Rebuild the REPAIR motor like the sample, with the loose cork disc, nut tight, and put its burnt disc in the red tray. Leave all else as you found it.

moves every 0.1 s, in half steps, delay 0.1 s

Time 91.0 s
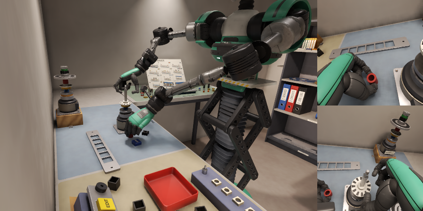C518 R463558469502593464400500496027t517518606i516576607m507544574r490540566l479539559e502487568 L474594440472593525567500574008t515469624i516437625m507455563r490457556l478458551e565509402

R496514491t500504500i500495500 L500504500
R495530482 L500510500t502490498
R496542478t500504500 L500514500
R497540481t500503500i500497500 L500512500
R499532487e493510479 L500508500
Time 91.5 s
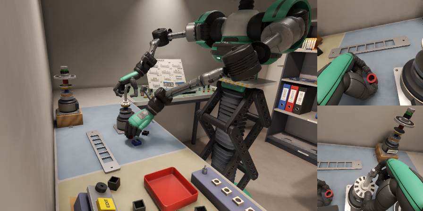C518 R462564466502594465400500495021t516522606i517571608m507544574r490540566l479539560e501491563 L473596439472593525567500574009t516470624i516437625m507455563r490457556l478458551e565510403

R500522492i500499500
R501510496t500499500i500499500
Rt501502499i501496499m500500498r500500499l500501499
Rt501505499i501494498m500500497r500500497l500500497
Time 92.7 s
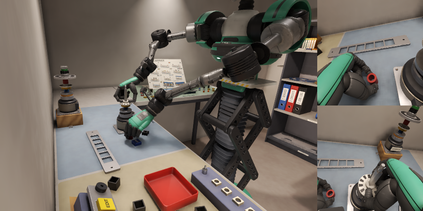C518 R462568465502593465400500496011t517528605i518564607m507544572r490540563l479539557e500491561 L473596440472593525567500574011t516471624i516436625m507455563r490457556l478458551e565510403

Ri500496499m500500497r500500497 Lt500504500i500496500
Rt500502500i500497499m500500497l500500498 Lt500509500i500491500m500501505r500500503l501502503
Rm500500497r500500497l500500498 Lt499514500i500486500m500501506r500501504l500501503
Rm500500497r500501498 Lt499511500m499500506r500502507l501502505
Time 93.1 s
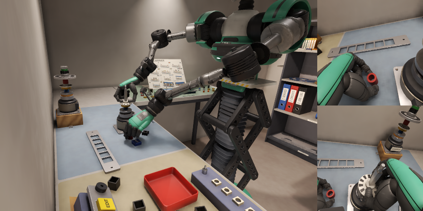C518 R463568465502593465400500495010t518529606i518564607m507544568r490540560l479540554e500491561 L473596440472593525567500574020t516478624i515429625m507456565r490458558l478459553e565510403

Rl500501499 Lm499500506r500501504l500501502
Rt500502499i501496499m500501498r499501499l500501499 Lm499500505r500500504l500500502
Rt500503498i501495498m500501498r499501498l500501499 Lm500501504r500500502l500500502
Rt500504498i501494497m500501498l500501498 Lr500500502
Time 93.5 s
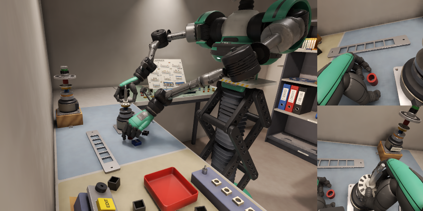C518 R463568465502593464400500495010t518529606i518564607m507544565r490541558l479541553e500491561 L473596440472593525567500574034t515486624i515420625m506456573r490459563l478460556e565510403

Rt500502499i501495498m500500498r500501498 Lr500500502
Rt500501500i501496499m500500499r500501499 Lr500500502l500500501
Rt500501499m500500501r500501500l500500501 Lr500501501l500500501
Ri500495498l500500501
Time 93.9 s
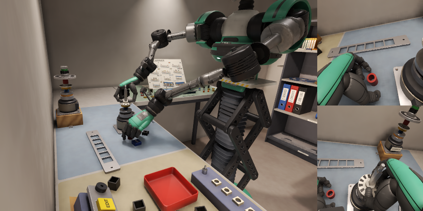C518 R463568465502593464400500495010t518529606i518564608m507545563r490542556l478541551e500491561 L473596440472593525567500574034t515487624i515420625m506457574r490459566l478460558e565510403

Rt499502499m500500501r500501500
Rt499501499i500496498 Ll501501501
hold
R500494500t500501499
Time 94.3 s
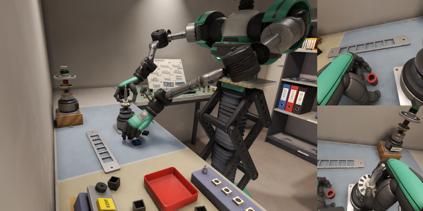C518 R463568465502593465400500495010t517529606i518564607m507545564r490543557l478541552e500491561 L473596440472593525567500574034t515487624i515420625m506457574r490460566l479461559e565510403

R500484500r500500501 L502498501
R500466500 L505488497
R500448500m500499501r500499501 L508472492
R500432500 L511450489
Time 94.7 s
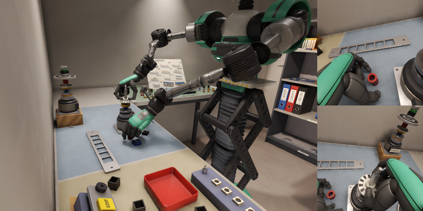C518 R462562465502593464400500496010t518529606i518564607m507545564r490543558l478541552e500489563 L474594439472593525567500574033t515487624i515420625m506457574r490460566l479461559e565509401

R501424498e502466517 L513428489
R500420500e502466515 L509410496
R498420499e501466511 L503400505
R484432512 L496396515
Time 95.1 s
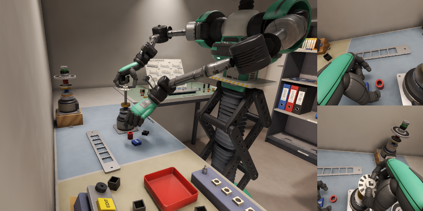C518 R462547465501593464400500496010t518529606i518564607m507544565r490542558l478541552e501483566 L476577438472593525567500574033t515487624i515420625m506457574r490460566l479461559e567500394

R462448531 L491396525
R440474552 L482412545
R424496564 L471432567
R414514572 L467460582
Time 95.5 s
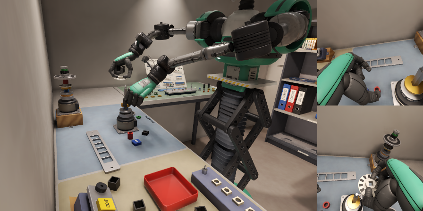C518 R452540473502593465400500495010t518529606i518564607m507544565r490542558l478541552e504481572 L473559446472593525567500574033t515487624i515420625m506457574r490460566l479461559e563493396

R412520573 L465480584
R419534569e507502512 L470496571
R430554560t499502499i501495498m500501499r500501499 L480500551
R449578542t499503499i501494498l501500499 L491502526
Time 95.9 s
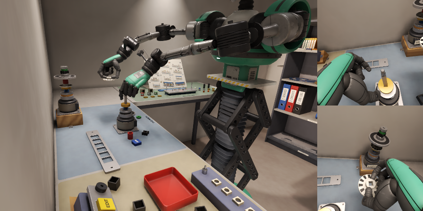C518 R435547487502593464400501495010t518529606i518564607m507544565r490542558l478541552e505482575 L467557460473593525567500574033t515487624i515420625m506457574r490460566l479461559e556493407

R470596525t499504498m500501498r500501498
R489610511t500505498i501493497l500500499
R497614503i501492496
R502614499e489542464
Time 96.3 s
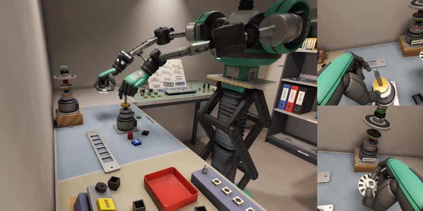C518 R431568491502594465400500495010t517529606i518564608m507545563r490543556l478541551e504489570 L466557462472593525567500574033t515487624i515420625m506457574r490460566l479461559e555494409

R502614499
R502608499
R502604499 L500500500
R502582499
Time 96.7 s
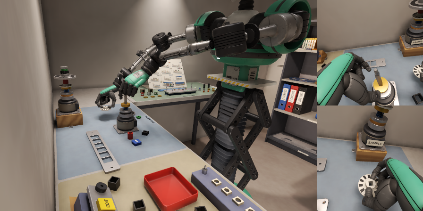C518 R431590491502594465400500495010t517529606i518564608m507545563r490543556l478541551e502499562 L466557462472593525567500574033t515487624i515420625m506457574r490460566l479461559e555493409

R501558498
R500530500i501493497
R500512500t500502499i501495498
Rt500501499i501496498
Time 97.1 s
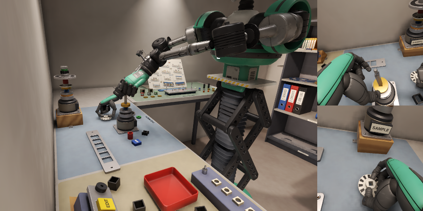C518 R431599491502594465400500495010t517529606i518564608m507545563r490543556l478541551e503504558 L466557462472593525567500574033t515487624i515420625m506457574r490460566l479461559e555493409

Rm500499501r500500501l501500501
hold
R500500500m500499502 L499506502
R500504500 L496522507
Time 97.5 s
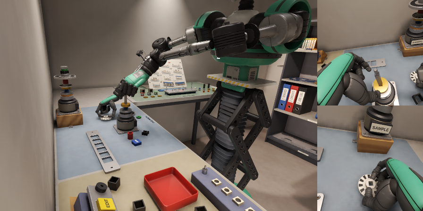C518 R431599491502594465400500495010t517529606i518564608m507544564r490543557l478541552e503505558 L466558462472593525567500574033t515487624i515420625m506457574r490460566l479461559e555494409

R500510500 L494536513
R500512500 L492544514
R502510501 L492542514
L493532511e502528521
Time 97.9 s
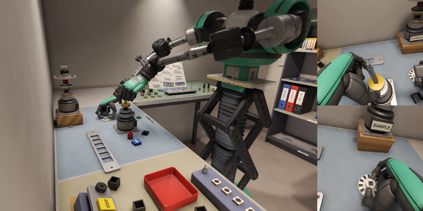C518 R431600490502593464400500495010t518529606i518564607m507544565r490543557l478541552e503506557 L464566464472593525567500574033t515487624i515420625m506457574r490460566l479461559e554498414

R502504501500500500500r500499501 L496522505e505526514
Rt499502499i500495498m500501499r499500500 L498510501e502516507
Rt500503499i501494498
Rt499504498m500501498r500501499l500500499
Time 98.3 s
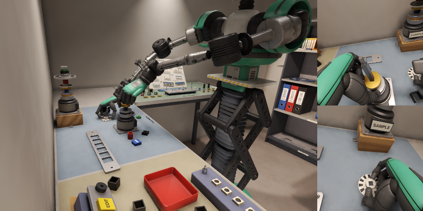C518 R431600490501593464400500495010t518529606i518564607m507545564r490543557l478541552e503506557 L464568465472593525567500574033t515487624i515420625m506457574r490460566l479461559e555501415

Rt499505498i501493497
Rt500505498r500500499 Lt500499500i500501500
R499502502t500502499i500497499 L500500500t500495500i500505500
R499500502t500499500i501500500m500500501r499500501l500500501 Le502506501
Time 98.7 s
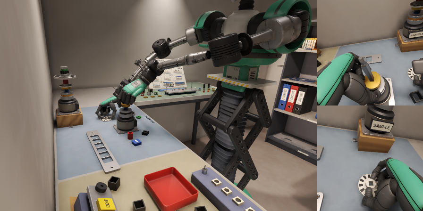C518 R431600490502593464400500495010t518529606i518564607m507545563r490543556l478541551e503506557 L464568465472593525567500574032t515486624i515421625m506457574r490460566l479461559e555501415

R499498502i500501500r500500501 Lt500495500i500505500e506514500
Rt500498500i500502500 Lt500496500i500504500
R500496500t500497500i500502500 Lt500496500i500504500e504512501
R500494500t500496501i500503500 Lt500498500i500502500
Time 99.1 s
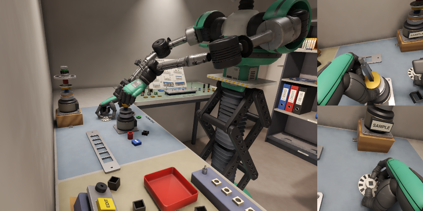C518 R431600491502593464400500495014t518527606i518566607m507545564r490543557l478541552e503506557 L464568465472593525567500574026t515482625i515426625m506457574r490460566l479461559e555503415

Rt500497500m500499502r500499501l501500501 Lt500492499i500507499m500500498r500499498l500499498
Ri499502500m500499505r500498503l501498503 Lt501487498i501513498m500500497r500500497l500500497
R501488504t499500500m500500506r500499503l500499502 Lt501486497m500500497
R501472513m500500506l501498503 L500498500t501484497i502515497m500500497r500500497l501500498
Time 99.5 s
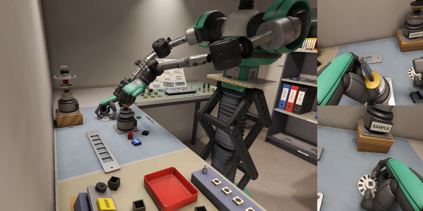C518 R431600491502593464400500495017t518524606i517569608m507544567r490541559l478540554e503505558 L464568465472593525567500574024t515481624i515427625m506457572r490460564l479461557e556504415

R502444517496498499500m500499505r500498504l501498503e498458537 L500490500m500500497r500500497l501499498
R505420518492496500500e501444550 L500480500m500500497l501499498e495484495
R512398509486494498500m500500502r500498503l500500502 L500460500m500500497r500500497l500500498e492472490
R518392501480490497500r500500502 L500440500
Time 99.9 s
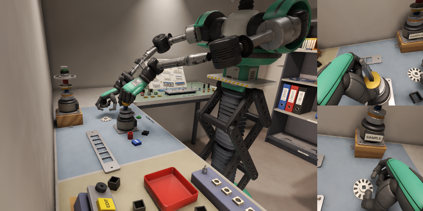C518 R432585494502592460400500493017t517525606i517569608m507543573r490539564l479538557e504495568 L464565465472593525567500574024t515480624i515427625m506457568r491460560l479460554e555501414

R533398484478488496500l500500501 L500422500m500500497r500500497l500500498
R552412469478490498500r500501501l500500502 L501416498
R574440450482492497500r500501501 L501414498
R587470441486492498500 L502414501m500499498r499499499l500499499
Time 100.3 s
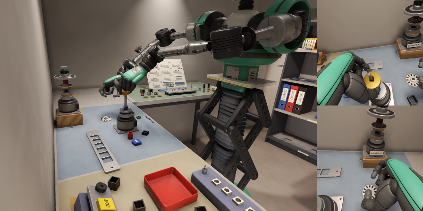C518 R442567488507585448401500487017t517525606i517569608m507544574r490540565l478538559e508489578 L464549465472593525567500574024t515480624i516427625m506457565r491460558l479460553e554493411

R588490435490494497500 L517426490
R583500440492496498500 L539448478
R568502448492496498500 L564476462m500499499r500499499l500499499
R551502464 L583504454
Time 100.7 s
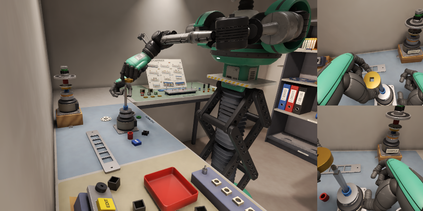C518 R458566476510582443401500483017t517525606i517569608m507544574r490540566l478538560e510493579 L471538461472593525567500574024t515480624i516427625m506456563r490459557l478459552e557488403

R528500481 L588532451
L582554456r500498499e554530438
R502500499 L563578467
L539594479
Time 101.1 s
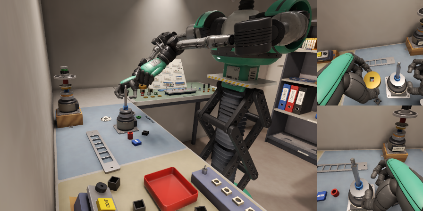C518 R462566473510581442401500483017t517525606i517569608m507544574r490540566l478538560e510494578 L487547453472593525567500574024t515480624i516427625m506455563r490457556l478458551e567493391

L520606489
L507610496
L502610499
L500608500
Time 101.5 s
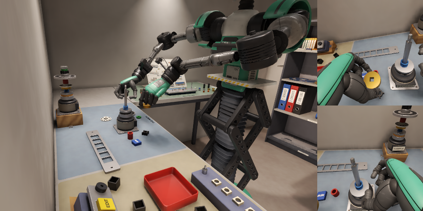C518 R462566473510581442401500483017t517525606i517569608m507544574r490540566l478538560e510494578 L489569451472593525567500574024t515480624i516427625m506455563r490457556l478458551e569502392

L500602500
L502596501e496536528
L502576501e489518526
L500554500e484502521
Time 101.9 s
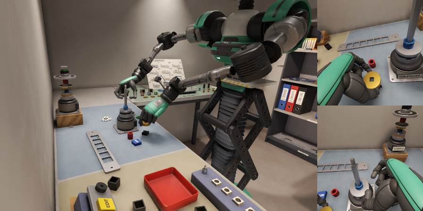C518 R462566473510581442401500483017t517525606i517569608m507544574r490540566l478538560e510494578 L489589451472593525567500574024t515480624i516427625m506455563r490457556l478458551e569510398

L500528500e486494513
L500510500
hold
hold
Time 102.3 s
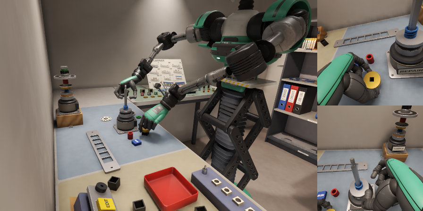C518 R462566473510581442401500483017t517525606i517569608m507544574r490540566l478538560e510494578 L489593451472593525567500574024t515480624i516427625m506455563r490457556l478458551e567509399

hold
R500500500t500499502i499502504
Rt501492510i498511512
Rt501479517i498525517
Rt500469514i499531511
Rt500471506i500521504
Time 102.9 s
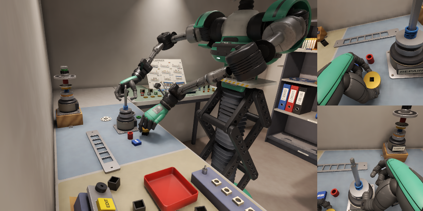C518 R462566473510581442401500483040t518511621i514588624m507544574r490540566l478538560e510494578 L489593451472593525567500574024t515480624i516427625m506455563r490457556l478458551e567509399

Rt498483500i501511499
Rt498493499
hold
hold
R501514488t500501500i500499500 L500504500t503485497i501515497
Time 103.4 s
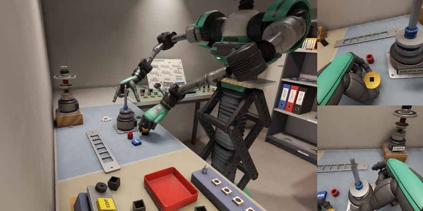C518 R462566473510581442401500483072t515487623i515605624m507544574r490540566l478538560e510494578 L489593451472593525567500574024t515480624i516427625m506455563r490457556l478458551e567509399

R501528475t500506501i500494501e488516476 L500508500
R502536469t500512501i500489501e486522469 L502512501
R500532471t500516501i500485501e489522472 L500510500
R502526478t500504501i500497501e494520478
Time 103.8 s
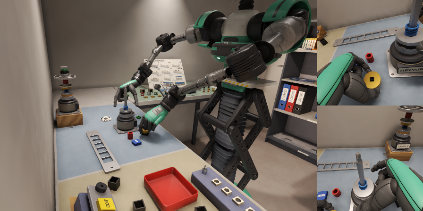C518 R462572468511581443402501483055t516499624i515594625m507544574r490540566l478538560e507498573 L489595451472593525567500574024t517480624i515427625m506455563r490457556l478458551e567510400

R502518486t500508501i500492501m500500499r500500499l501501499e496514484
R502510492t500504500i500496500m500500501r500500501l501501500e498508491 Lt500485497
Rt500502499i500498499e501504498
Rt500501499i500499499r500500501
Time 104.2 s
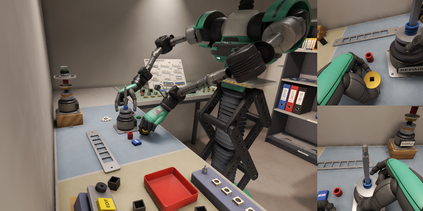C518 R462575466510581442401500483046t516505625i515588626m507544574r490540566l479539559e507500571 L489595451472593525567500574024t516480624i515427625m506455563r490457556l478458551e567510400

Rt500502500i500497500m499500500
Rt500510500i500490500m500500497r500500497l500500498
Rt500501500i499500500m500500499r500500499l500499500
Ri499500500 Lt500486497i502514497
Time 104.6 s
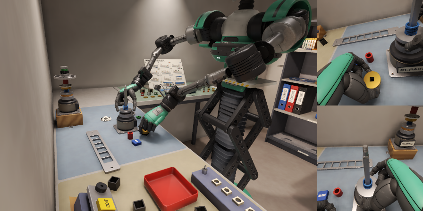C518 R462575466510581442401500483038t516510624i515583625m506544573r490540565l479539558e507500571 L489595451472593525567500574024t516480624i515427625m506455563r490457556l478458551e567510400

Rt500502500i499500500m500500502r500500501l500500501 Lt500493499i501507499
R500498500i501500500m500500501 Lt500501500i499500500
Ri501501500 L500500500i500499500
Rt499504500 Lt500501500i500498500
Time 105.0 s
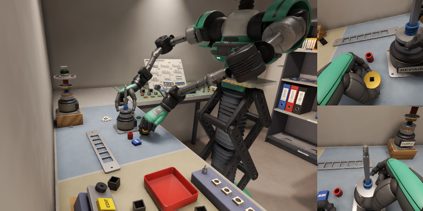C518 R463575466510581442401500483038t515511624i515585625m506544574r490540566l479539559e507500571 L489595451472593525567500574027t516482624i515425625m506455563r490457556l478458551e567510400

Rt500503500i500495500 L500498500t500502500i500498500
Rt500512499i500486499m500500497r500500498l500500498 Lt500503500i500497500
Rt501520497i501478497r500500497 Lt499508500i500492500m500501505r500501502l500501501
Rt501522496i502478496m500500497l501500497 Lt499509500i500491500m500501506r500502506l500502505
Rt502525496i503476496m500500497r500500497 Lm500500506r500501505l500501504
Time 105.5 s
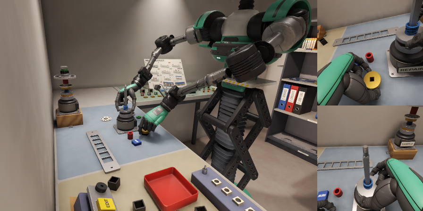C518 R462575466510581442401500483034t515514624i515581625m506544572r490540564l479539558e507500571 L489595451472593525567500574035t516487625i515419626m506456565r490458557l478459552e567510400

Rm500500497r500500497l501501498 Lm500500506r500501503l500501503
R500492500m500500497l500500498 Lt500501500m500500505r500502504l501502503
R500484500t501524495m500500497r500500497l500500498 Lm500501504
R500468500 L505490497l501501503
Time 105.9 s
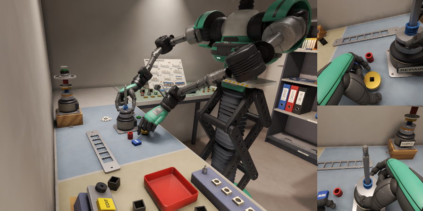C518 R462574466510581443401501483033t515514625i516581625m506544568r490540561l479540555e507499571 L489595451472593525567500574042t515492625i515415625m506456572r490460563l478461557e567510400

R500454500m500500497r500501497l500501498 L508474492m500500501r500500502
R500442500 L511450489m500500501
R499436502t503524496m500500497l500501498 L509426488501502502500r500499501l500499501
R499434502m500501498r499501498 L500408494505506505500
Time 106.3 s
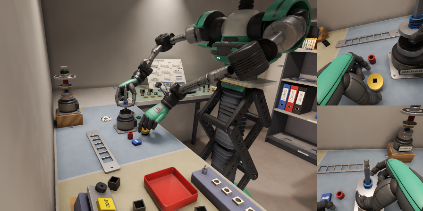C518 R462567466510581442401500483033t514514624i516580625m506544565r490541558l479540553e507496573 L490590450472593525567500574042t515492625i515415625m506456574r490461565l479462559e568507397

R500434500e500468515 L485400502508508508500
R500434500e501468513 L460412516508508508500
R500434500i501477496r500502499l500501499e501472511 L433434532509508506500
R500434500e503474511 L417462539507508506500
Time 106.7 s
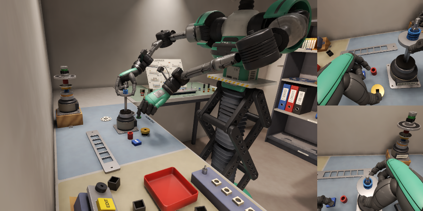C518 R462552466510581443401500483034t515514624i516580625m506545563r490542556l478541552e507489576 L485570451468590531571500571042t515492625i515415625m506457574r490460566l479461559e567497392

R499438502e503476511 L414486543505506504500
R495440511e508476517 L428498536503502503500
R487450525 L449502528
R477466546 L471500515501500502500
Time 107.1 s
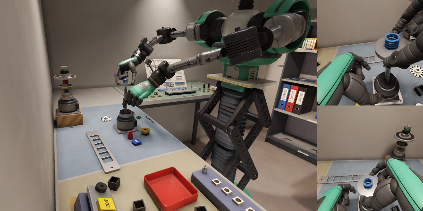C518 R462541467510581442401501483034t515514624i515580625m506545563r490543556l478542551e508485578 L471566458468588535573500568042t515492625i515415625m506457574r490460566l479461559e561498400

R468486564
R462502577
R460508578
R461508574
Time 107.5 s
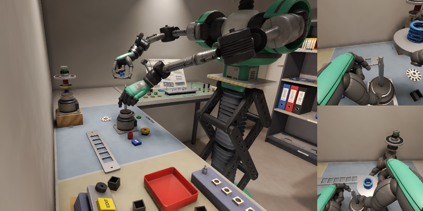C518 R455538480510581442401500483034t515514624i515580625m506545563r490543556l478542551e515482587 L467566460467587536573500568042t515492625i515415625m506457574r490460566l479461559e559498403

R465506567
R473504555
R481504540499500502500
R490500522
